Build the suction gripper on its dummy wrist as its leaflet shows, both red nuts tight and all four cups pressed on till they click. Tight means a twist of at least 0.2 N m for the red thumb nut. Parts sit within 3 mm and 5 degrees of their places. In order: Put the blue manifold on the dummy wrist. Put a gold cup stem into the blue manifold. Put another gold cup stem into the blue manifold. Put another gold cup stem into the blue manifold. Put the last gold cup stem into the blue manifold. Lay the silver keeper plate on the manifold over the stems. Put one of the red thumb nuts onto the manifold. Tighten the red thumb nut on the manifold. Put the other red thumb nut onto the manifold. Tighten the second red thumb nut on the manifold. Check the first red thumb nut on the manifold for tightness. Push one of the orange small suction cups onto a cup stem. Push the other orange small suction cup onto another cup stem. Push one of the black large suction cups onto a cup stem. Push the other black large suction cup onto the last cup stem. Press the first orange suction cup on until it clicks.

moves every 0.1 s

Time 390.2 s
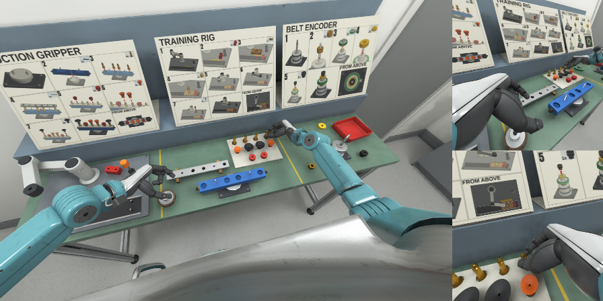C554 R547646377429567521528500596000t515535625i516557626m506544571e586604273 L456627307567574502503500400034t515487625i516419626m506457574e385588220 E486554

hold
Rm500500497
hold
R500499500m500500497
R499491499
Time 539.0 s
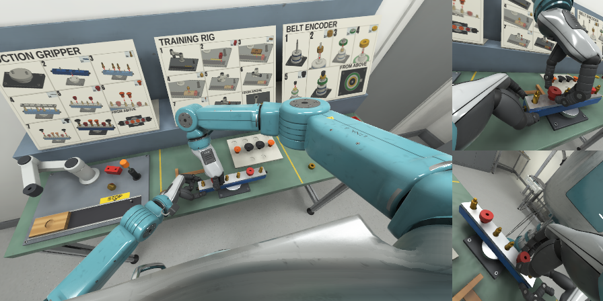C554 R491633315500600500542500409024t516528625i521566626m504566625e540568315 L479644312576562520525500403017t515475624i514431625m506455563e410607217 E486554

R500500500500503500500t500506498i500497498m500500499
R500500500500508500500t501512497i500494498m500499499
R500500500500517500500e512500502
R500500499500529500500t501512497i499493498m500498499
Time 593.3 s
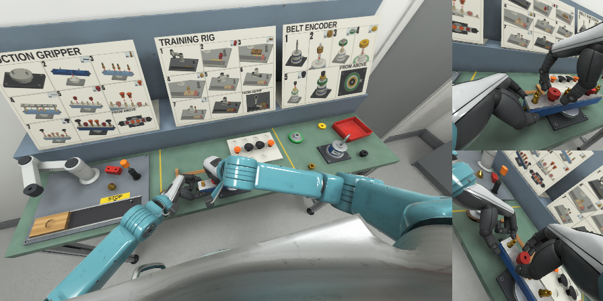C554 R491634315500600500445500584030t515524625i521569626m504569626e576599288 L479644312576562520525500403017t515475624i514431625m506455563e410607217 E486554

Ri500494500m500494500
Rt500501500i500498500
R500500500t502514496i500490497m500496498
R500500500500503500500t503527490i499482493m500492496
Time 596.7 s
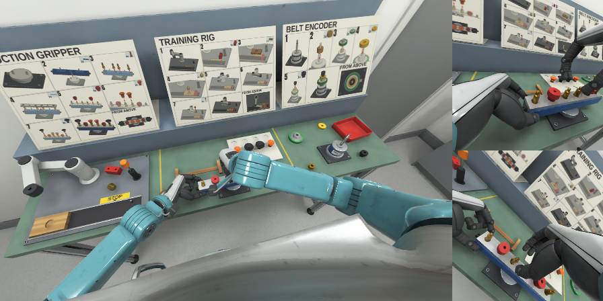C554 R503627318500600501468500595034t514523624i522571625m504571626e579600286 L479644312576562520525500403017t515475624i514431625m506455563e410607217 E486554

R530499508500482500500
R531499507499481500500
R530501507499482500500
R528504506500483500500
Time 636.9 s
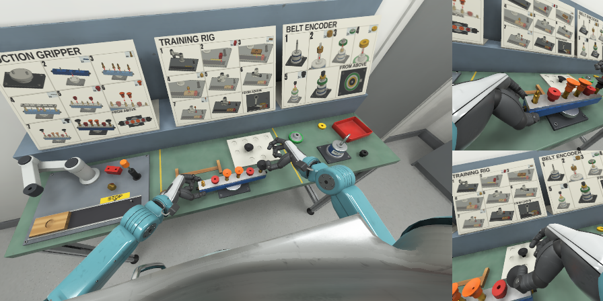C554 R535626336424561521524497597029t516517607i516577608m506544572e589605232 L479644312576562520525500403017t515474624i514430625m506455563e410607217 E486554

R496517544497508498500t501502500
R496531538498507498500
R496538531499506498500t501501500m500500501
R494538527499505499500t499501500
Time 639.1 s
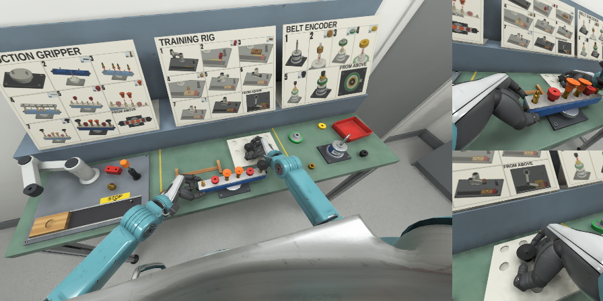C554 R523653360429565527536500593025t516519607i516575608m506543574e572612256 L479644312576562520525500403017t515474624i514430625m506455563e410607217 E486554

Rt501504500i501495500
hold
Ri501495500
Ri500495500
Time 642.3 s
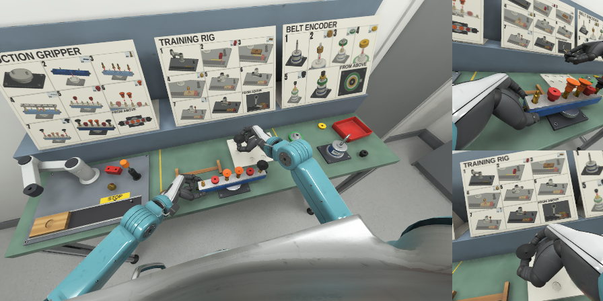C554 R508624344425565511514500599004t518533607i519559608m506545563e577611254 L479644312576562520525500403017t515474624i514430625m506455563e410607217 E486554

R466500464500486501500
R466500464500486500500
R466500464500486500500
R466500464500486501500
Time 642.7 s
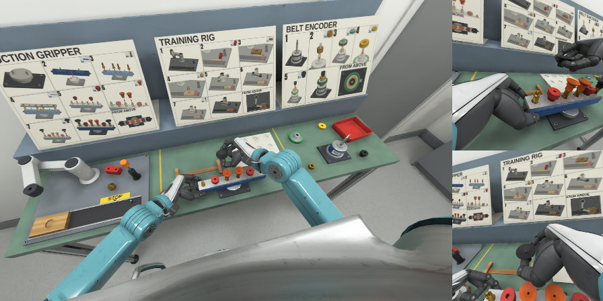C554 R494624328424565495494500600004t518533607i519559608m506545563e576611251 L479644312576562520525500403017t515475624i514431625m506455563e410607217 E486554

R466500464499486501500
R469503467500487500500
R474508472500490500500
R481512479499494500500
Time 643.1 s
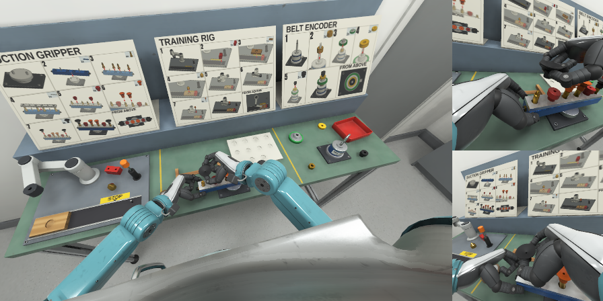C554 R481627314426564483477500597004t518533607i519559608m506545563e574612249 L479644312576562520525500403017t515474624i514430625m506455563e410607217 E486554

R489513488
R495512495
R498508499
R500504500
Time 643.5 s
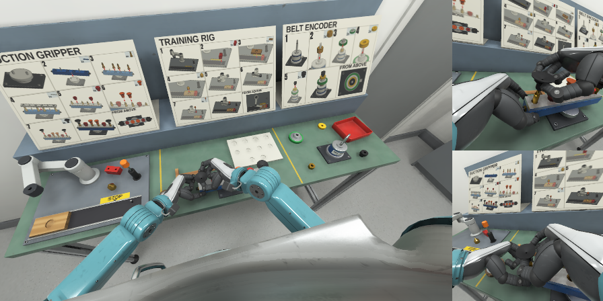C554 R479631312426564481476501597004t518533607i519559608m506545563e573612247 L479644312576562520525500403017t515475624i514431625m506455563e410607217 E486554

R500502500
hold
hold
hold
R500503500502500503500
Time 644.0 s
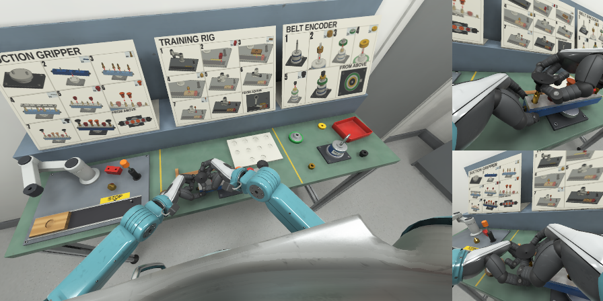C554 R479631312426564481476501597004t518533607i519559608m506545563e573612247 L479644312576562520525500403017t515475624i514430625m506455563e410607217 E486554

R500505501503500505500
R501505501
R500504501500500502500
R500503500500500501500
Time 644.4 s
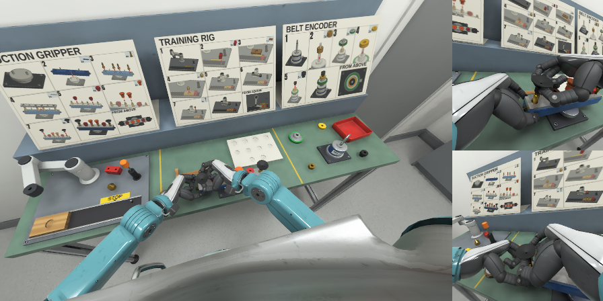C554 R479633312423561483476497597004t518533607i519559608m506545563e575612247 L479644312576562520525500403017t515474624i514430625m506455563e410607217 E486554

R500503500
hold
hold
hold
R500502500
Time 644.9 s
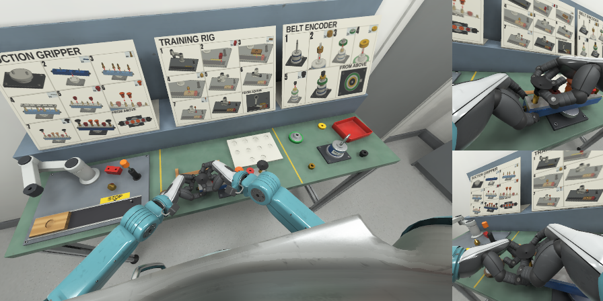C554 R479634312422561483476497597004t518533606i519559608m506545563e575612247 L479644312576562520525500403017t515475624i514430625m506455563e410607217 E486554

R500504500
R500505500
R500505499
hold
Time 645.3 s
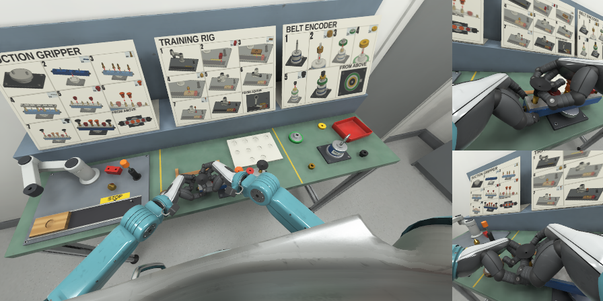C554 R479635312422561483476497597004t518533606i519558608m506545563e575612247 L479644312576562520525500403017t515474624i514430625m506455563e410607217 E486554

hold
R501500500
R501497500
R500496500
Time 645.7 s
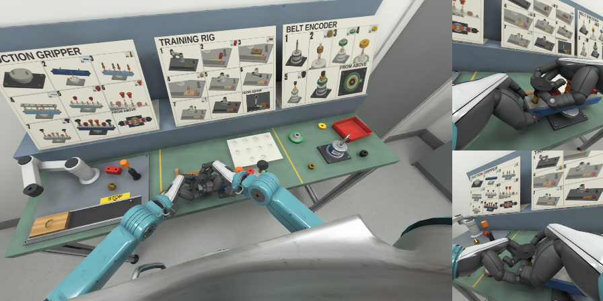C554 R479634312423561483476497597004t518533606i519559608m506545563e575612247 L479644312576562520525500403017t515475624i514431625m506455563e410607217 E486554

hold
R500497500i501489493
R500497500
hold
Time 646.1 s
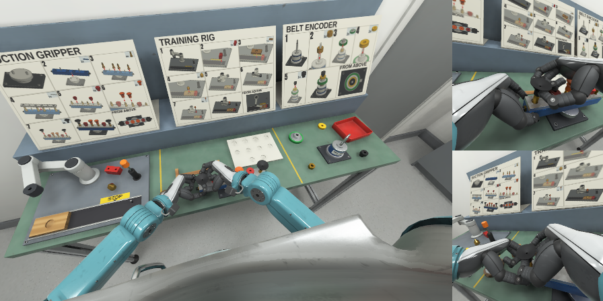C554 R479634312422561483476497597004t517533607i518559608m506545563e575612247 L479644312576562520525500403017t515475624i514431625m506455563e410607217 E486554

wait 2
R500500499t500503499i501494497 Lt501481495i503520495
R501501500t501500500i500499500 L499500500t499500500i500501500
R501501500t500499500i500501500 Lt500501500i500499500
Rt500498500i500502500 Lt500501500i500499500
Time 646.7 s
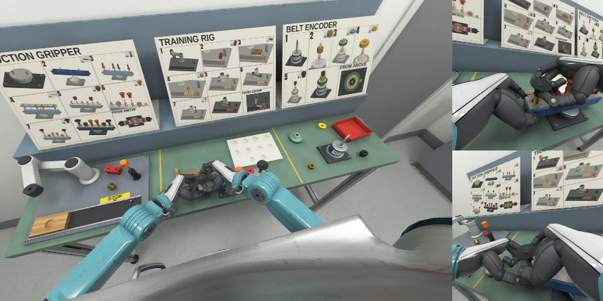C554 R479634312422561483476497597005t517532607i518560609m506545563e575612247 L478644312576562520525500403020t514477624i514429626m506455563e410607217 E486554

Rt500497500i500502499 Lt500501500i500498500
R501499500t500496501i500503499 L499498499t500502500i500498500
R506495501t500492500i499510499m500499504 L494494498t500509499i500492499m500501504
R512490502t499489500i498516499m500498507 L489489497t501512500i501489500m500502507
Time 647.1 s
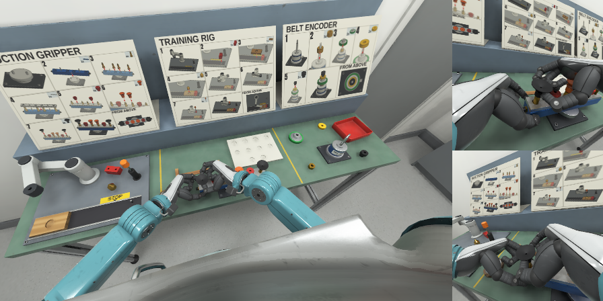C554 R480633312422561483476497597013t517527608i518565608m506544563e576612247 L477643311576562520525500403024t515480624i514425626m506455563e408606217 E486554

R517485505500500499500t498483503i497521500m500498508 L487485497t501509500i501492500m500501509
R522482507500500498500t496484506i497518504m500500506 L486481498500500501500i501497500
R529480511499500497500t498492504i499507504m500501505 L485472502499500503500t500501500m500499504
R535477514499500496500t500499501i500499503 L484464505498500505500m500500503
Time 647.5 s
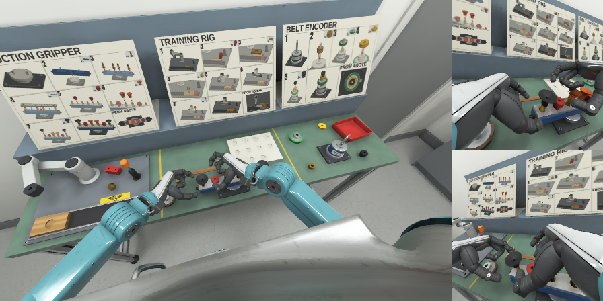C554 R490626316424563483477498597041t514509612i514586611m506543572e583609250 L471634311575563519525500403036t515488624i515418625m506457572e402603216 E486554

R539477516499500496500 L481463505499500504500
R540478515499500496500 L477467504500500503500e474481509
R541480515t500501500 L478474502e475481506
R542482515500499499500i500499500 L483481501e482485503
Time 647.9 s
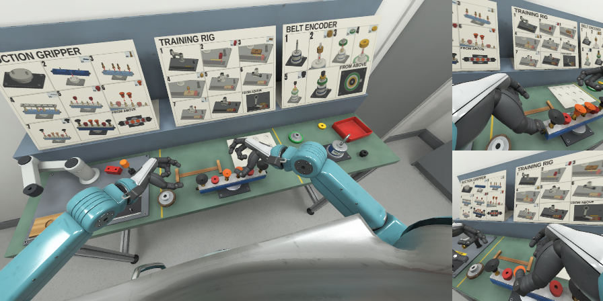C554 R507616322427567483477500597037t515511612i515582612m506544574e598602256 L462620313572567519526500403036t515489624i515418625m506457574e392596220 E486554

R542484515 L491490501e491492501
R540485515500500500500 Le497497501
R533489512
R524491509
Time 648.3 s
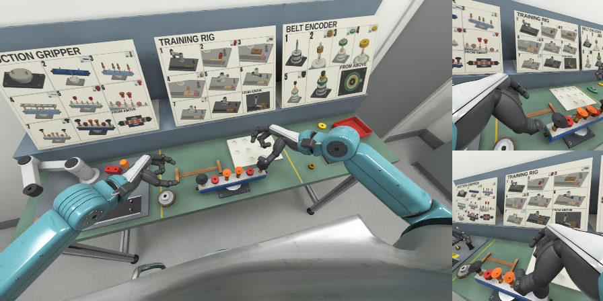C554 R524610328428567482476500597036t515512612i515582612m506544574e611591258 L459617313572567519525500403036t515489624i515418625m506457574e390593220 E486554

R513496505
hold
hold
hold
Rt504502501i500503501m500500501
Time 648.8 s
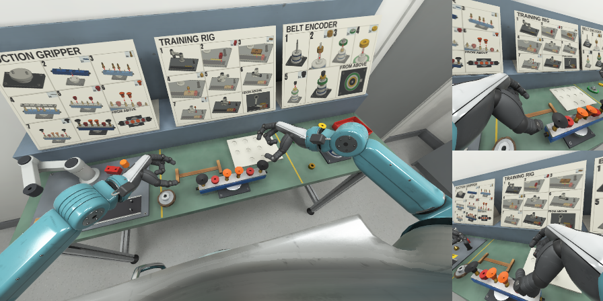C554 R527609329428567482476500597036t515512612i515582612m506544574e613589258 L460617313572567519525500403036t515489624i515418625m506457574e390594220 E486554

Rt528516503i501519504m499499515
Rt549537495i504537501m497528546
Rt551557480i509551488m497581545
Rt528567466i509539484m499602516
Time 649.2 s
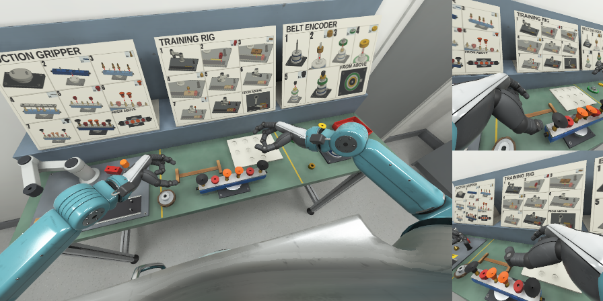C554 R527609329428567482476500597036t562543610i518618614m504568620e613589258 L460617313572567519525500403036t515489624i515418625m506457574e390594220 E486554

Rt498560464i508521487m501580487
Rt483538477i504509492
Rt487515492i501500500m500508493
Rt493496506i494479517m499481511
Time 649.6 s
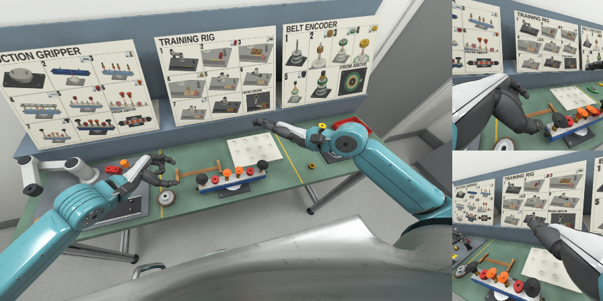C554 R527609329428567482476500597029t561601575i526641600m504647608e613589258 L460617313572567519525500403036t515489624i515418625m506457574e390594220 E486554

Rt492480513i491445529m499433515
Rt482466512i492420522m501404483
Rt470456502i497432509m503421458
Rt471462493i500461499m502461456
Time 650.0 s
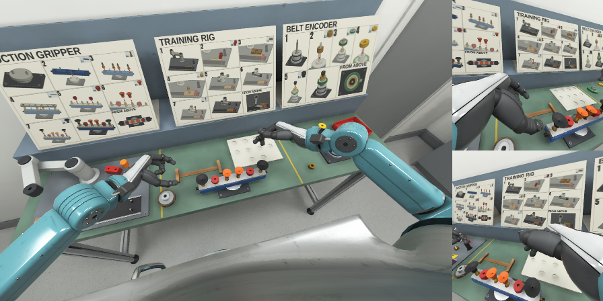C554 R527609329428567482476500597000t542571588i516566628m505552600e613589258 L460617313572567519525500403036t515489624i515418625m506457574e390594220 E486554

Rt480474495i501486498m501491478
Rt489488496i500497499m500498493
Ri500497499m500500495
R494501497501499496500t498498498i500495499
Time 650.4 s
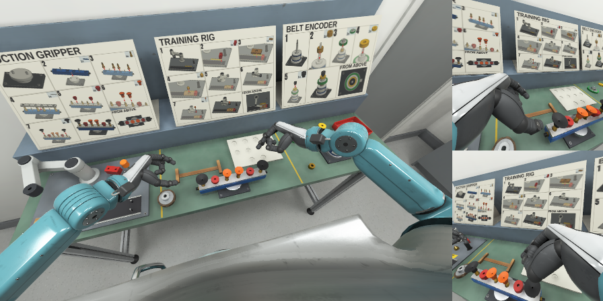C554 R527609329428567482476500597000t522546582i517553626m506544577e613589258 L460617313572567519525500403036t515489624i515418625m506457574e390594220 E486554

R484502492503498489500
R476503488504498485500
R474503487505498484500
R475504488505498483500
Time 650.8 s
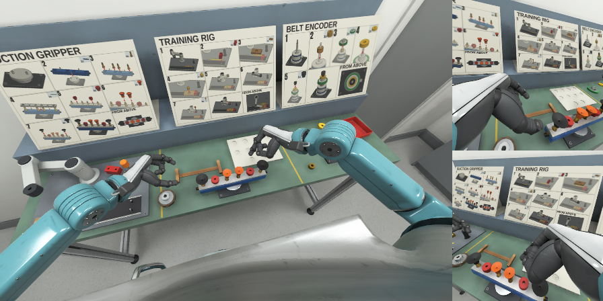C554 R519611325443580484473500596000t521544581i517547624m506544575e608593264 L460617313572567519525500403036t515489624i515418625m506457574e390594220 E486554

R475504488505498483500
R474504487505497483500
R474504487505497483500
R475508488505498484500
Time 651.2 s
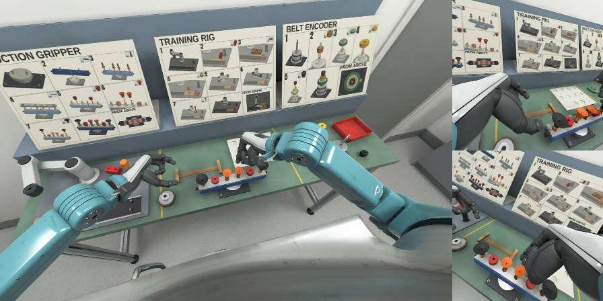C554 R509613320465593489470500595000t521544581i517547624m506544575e594600274 L460617313572567519525500403036t515489624i515418625m506457574e390594220 E486554

R478515489504498486500
R484519492503498490500
R492519496501499495500
R498515499500500498500
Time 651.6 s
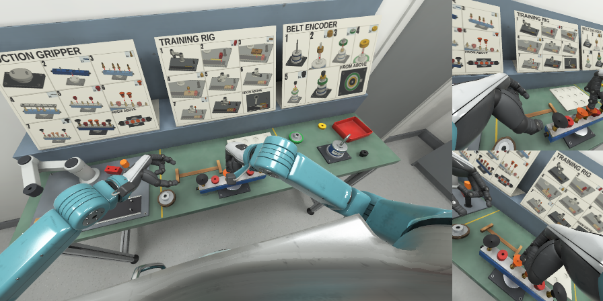C554 R502620317480598493468500595000t521544581i517547624m506544575e584603276 L460617313572567519525500403036t515489624i515418625m506457574e390594220 E486554

R500510499
R500506500
R500503500
R500501500
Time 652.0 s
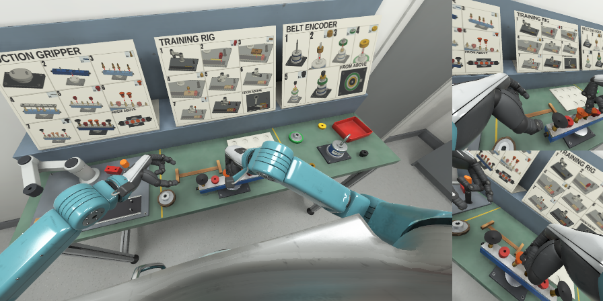C554 R502623316481598493468500595000t521544581i517547624m506544575e584604275 L460617313572567519525500403036t515489624i515418625m506457574e390594220 E486554

hold
hold
R499503504
R498506507
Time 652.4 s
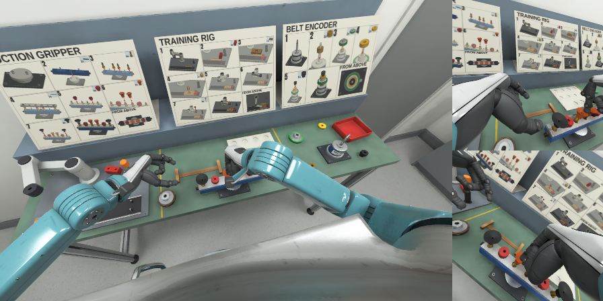C554 R502624317481598493468500595000t521544581i517547624m506544575e584604275 L460617313572567519525500403036t515489624i515418625m506457574e390594220 E486554

R498507506
R499506503
R500506501
R500507500
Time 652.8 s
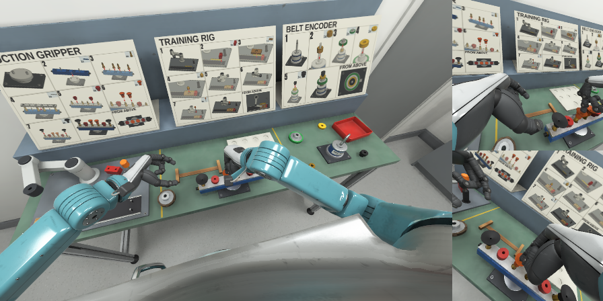C554 R501626319480598494468500595000t521544580i518544623m506544575e584604275 L460617313572567519525500403036t515489624i515418625m506457574e390594220 E486554

R500507500i500503501
Ri499503501
hold
hold
R501496499i499505502
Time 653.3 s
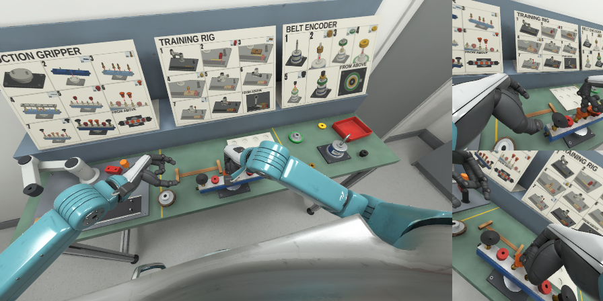C554 R502626319480598493468500595000t521543580i518544623m506544575e584604275 L460617313572567519525500403036t515489624i515418625m506457574e390594220 E486554

R502485499i499506502
R505476502499500503500i499505501e504493510
R512474504498500505500i500501500
R524480508497500510500
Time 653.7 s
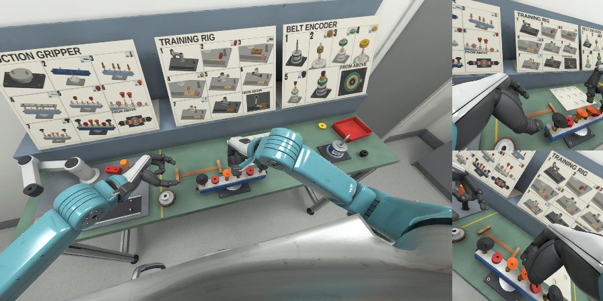C554 R505616320475596491468500595000t521544580i517549624m506544575e586602278 L460617313572567519525500403036t515489624i515418625m506457574e390594220 E486554

R533487511495500514500
R537491512494500516500
R538492512494500517500
R537493512495500517500
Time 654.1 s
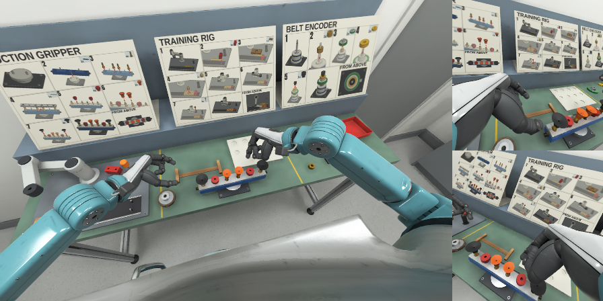C554 R520612325453587484468500595000t521544580i517548624m506544575e606592270 L460617313572567519525500403036t515489624i515418625m506457574e390594220 E486554

R535493512495500516500
R528494510496500513500
R520495508497500509500
R512497505498500506500
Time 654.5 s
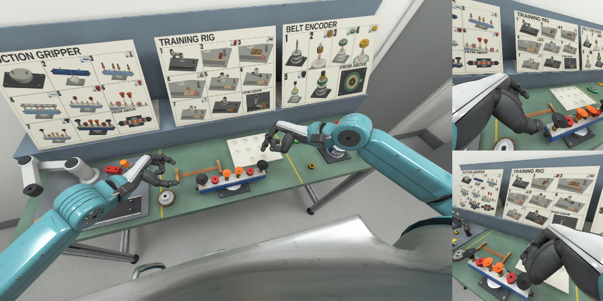C554 R531609329439576479468500595000t521544580i517548624m506544575e618582264 L460617313572567519525500403036t515489624i515418625m506457574e390594220 E486554

R507499502
R504500501499500502500
R502500501
hold
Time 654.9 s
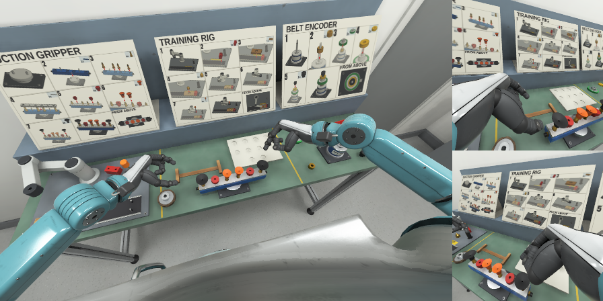C554 R532609329437574478468500595000t521544580i517548624m506544575e619580263 L460617313572567519525500403036t515489624i515418625m506457574e390594220 E486554

hold
Ri500498500
Rt499500508i499506502m500500504
Rt498492529i499526505m499502520
Rt495468542i501542503m498522541
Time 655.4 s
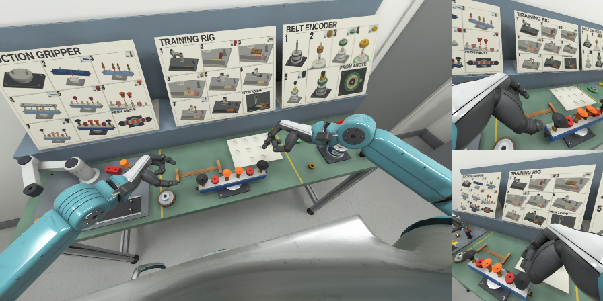C554 R532609329437575478468500595000t520542598i516563628m505544587e619580263 L460617313572567519525500403036t515489624i515418625m506457574e390594220 E486554

Rt495449534i501546499m498555545
Rt496454516i502530497m499553530
Rt498470501i504519496m500540510
R501500500m500519500
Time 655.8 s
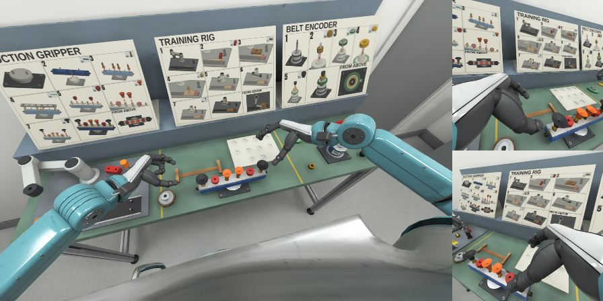C554 R532609329437575478468500595095t515491624i519602625m504600626e619580263 L460617313572567519525500403036t515489624i515418625m506457574e390594220 E486554

Rt500494499m500509499
hold
hold
hold
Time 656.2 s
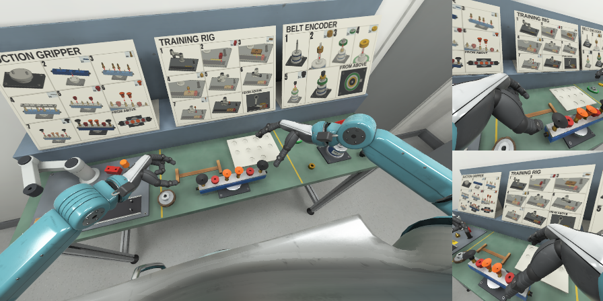C554 R532609329437575478468500595096t515488623i521605624m504606625e619580263 L460617313572567519525500403036t515489624i515418625m506457574e390594220 E486554

hold
hold
hold
hold
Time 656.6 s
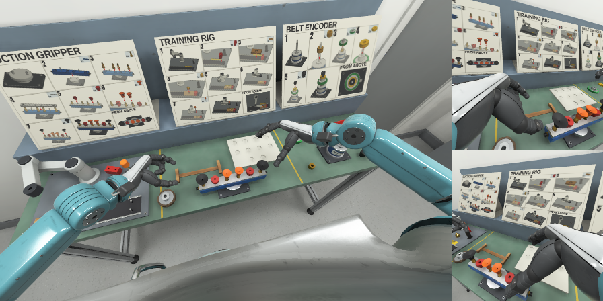C554 R532609329437575478468500595096t515488623i521605624m504606625e619580263 L460617313572567519525500403036t515489624i515418625m506457574e390594220 E486554

done
